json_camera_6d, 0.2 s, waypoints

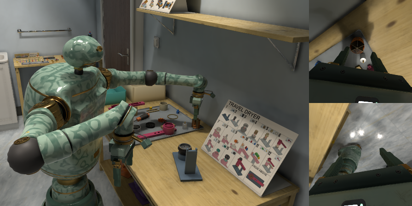R -103 231 947, -3 93 37, -23 36 -90, 110. L 251 74 1696, -4 93 37, -28 34 -90, 65. Base. Camera 792, 3 -93 -38
{"right": {"position": [-0.103, 0.231, 0.947], "rotation": [0.972, 0.116, -0.203, -0.232, 0.358, -0.905], "gripper": 0.110}, "left": {"position": [0.251, 0.074, 1.696], "rotation": [0.960, 0.136, -0.244, -0.277, 0.343, -0.898], "gripper": 0.065}, "base": [0.000, 0.000, 0.000]}

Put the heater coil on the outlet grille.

{"right": {"position": [-0.103, 0.231, 0.947], "rotation": [0.972, 0.117, -0.203, -0.232, 0.358, -0.905], "gripper": 0.110}, "left": {"position": [0.255, 0.075, 1.708], "rotation": [0.960, 0.133, -0.245, -0.277, 0.350, -0.895], "gripper": 0.065}, "base": [0.000, 0.000, 0.000]}
